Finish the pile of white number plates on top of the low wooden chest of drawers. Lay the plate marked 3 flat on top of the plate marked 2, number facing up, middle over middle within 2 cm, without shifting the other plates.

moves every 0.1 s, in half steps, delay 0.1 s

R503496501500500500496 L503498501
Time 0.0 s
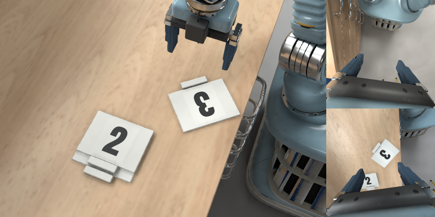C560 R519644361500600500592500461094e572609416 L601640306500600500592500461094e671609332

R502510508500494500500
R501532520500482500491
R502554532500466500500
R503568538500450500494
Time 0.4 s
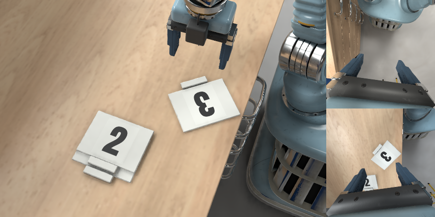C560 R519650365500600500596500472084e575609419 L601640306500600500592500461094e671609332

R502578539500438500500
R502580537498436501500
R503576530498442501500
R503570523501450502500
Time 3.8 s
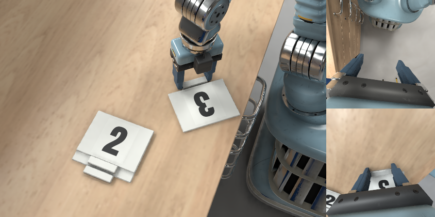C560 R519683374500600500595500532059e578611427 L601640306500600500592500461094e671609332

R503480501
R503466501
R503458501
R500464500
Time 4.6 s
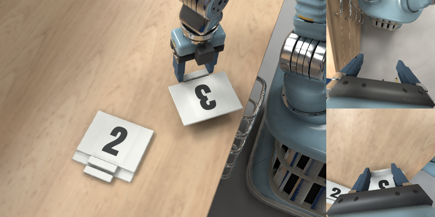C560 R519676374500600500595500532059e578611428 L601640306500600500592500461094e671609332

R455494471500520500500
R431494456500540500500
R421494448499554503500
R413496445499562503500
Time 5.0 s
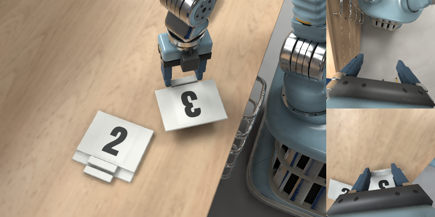C560 R508675368500600500599500513059e568610416 L601640306500600500592500461094e671609332

R413498445499564503500
R421504448498558501500
R431506456498548501500
R448512467499530503500
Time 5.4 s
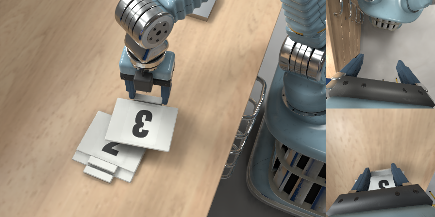C560 R491676357500600500596500472059e555612400 L601640306500600500592500461094e671609332

R465516479499516503500
R484516490
R496512495
R502508499
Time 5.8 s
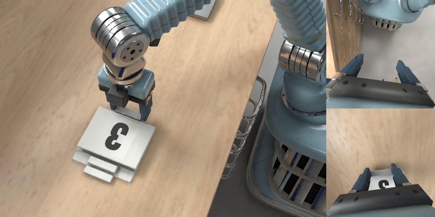C560 R485680353500600500592500461059e552614396 L601640306500600500592500461094e671609332

R503504501
hold
hold
hold
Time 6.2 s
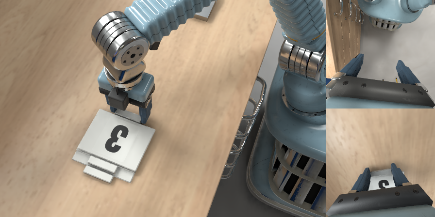C560 R485681353499600500592501461059e552614396 L601640306500600500592500461094e671609332

R502496499500500500519
hold
hold
hold
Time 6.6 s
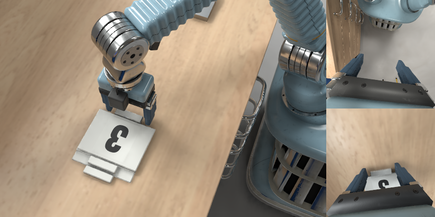C560 R485681353500600500592500461078e552614396 L601640306500600500592500461094e671609332

R501488502500500500516
R501472502
R504450505
R506430508
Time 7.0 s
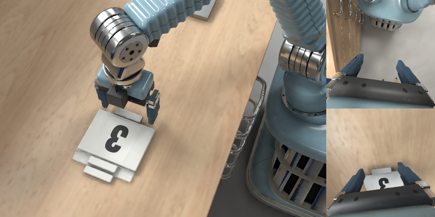C560 R485676353500600500592500461094e552614397 L601640306500600500592500461094e671609332

R508420516
R510418524
R513426527
R513440527
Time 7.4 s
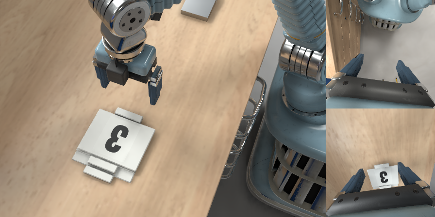C560 R486660357499600500592500461094e554613399 L601640306500600500592500461094e671609332

R510462520
R505480511
hold
hold
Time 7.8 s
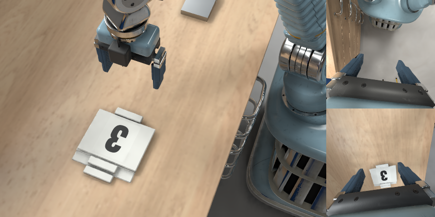C560 R488656360500600500592500461094e555612400 L601640306500600500592500461094e671609332

R503498501
hold
hold
hold
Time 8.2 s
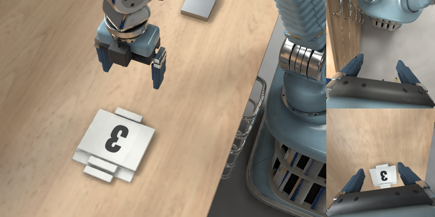C560 R488656360500600500592500461094e555612400 L601640306500600500592500461094e671609332

hold
hold
hold
hold
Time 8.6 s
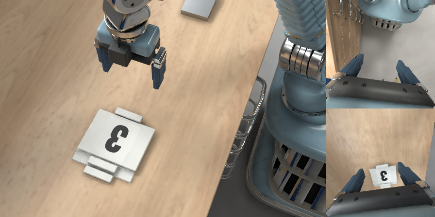C560 R488656360500600500592500461094e555612400 L601640306500600500592500461094e671609332

done
